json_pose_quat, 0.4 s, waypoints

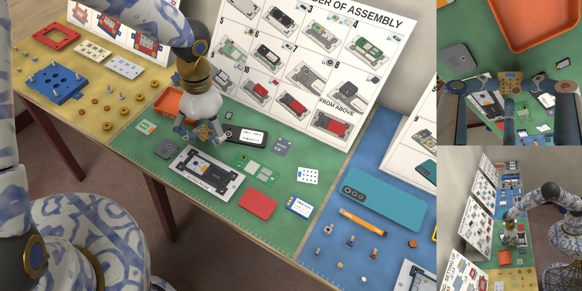R 481 65 29, -2 -12 -99, 75 -66 6, 35, tips 0 -26 133, 24 15 133, -19 11 131. Base. Camera 141 -272 647, 44 39 -81, 65 -76 -1
{"arm": {"position": [0.481, 0.065, 0.029], "rotation": [0.049, 0.910, 0.411, -0.035], "gripper": 0.035, "thumb": [0.000, -0.026, 0.133], "index": [0.024, 0.015, 0.133], "middle": [-0.019, 0.011, 0.131]}, "base": [0.000, 0.000, 0.000]}

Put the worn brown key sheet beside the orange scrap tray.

{"arm": {"position": [0.487, 0.076, 0.017], "rotation": [0.047, 0.916, 0.396, -0.034], "gripper": 0.021, "thumb": [0.000, -0.023, 0.131], "index": [0.021, 0.011, 0.131], "middle": [-0.020, 0.011, 0.131]}, "base": [0.001, 0.000, 0.000]}
